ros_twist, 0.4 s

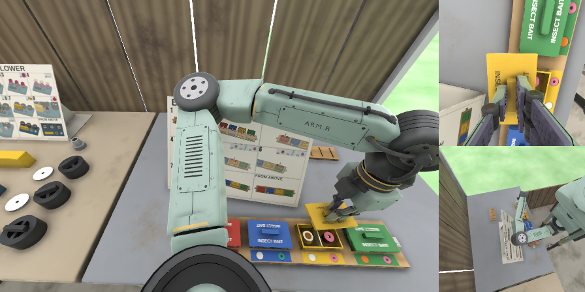R 367 -331 102, 1 -1 -100, -100 10 -1, 11. Base. Camera 235 -14 523, 69 -12 -72, -17 -98 0

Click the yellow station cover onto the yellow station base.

twist: {linear: {x: -0.058, y: 0.076, z: -0.060}, angular: {x: 0.00, y: -0.01, z: -0.19}}
gripper: {position: 0.000}
cmd_vel: {linear: {x: 0.000, y: 0.000}, angular: {z: 0.000}}
